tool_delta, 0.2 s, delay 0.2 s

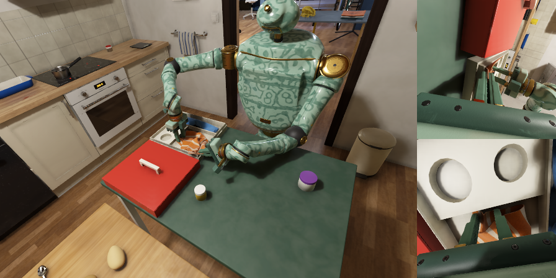R -208 660 815, 0 100 -1, 56 1 83, 29. L -89 624 657, -76 42 49, -36 -91 22, 2. Base. Camera 681, -6 64 77, 100 10 0

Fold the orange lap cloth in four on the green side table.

R501505504501501501480 L501500501500500500501 B500500500
